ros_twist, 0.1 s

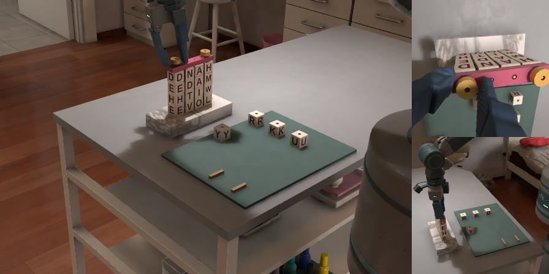R 720 73 184, -4 -18 -98, -21 -96 19, 33. Base. Camera -387 827 679, 70 -53 -47, -59 -81 2

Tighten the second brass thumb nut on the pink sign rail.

twist: {linear: {x: 0.013, y: 0.000, z: -0.002}, angular: {x: 0.01, y: -0.02, z: 0.55}}
gripper: {position: 0.033}
cmd_vel: {linear: {x: 0.000, y: 0.000}, angular: {z: 0.00}}
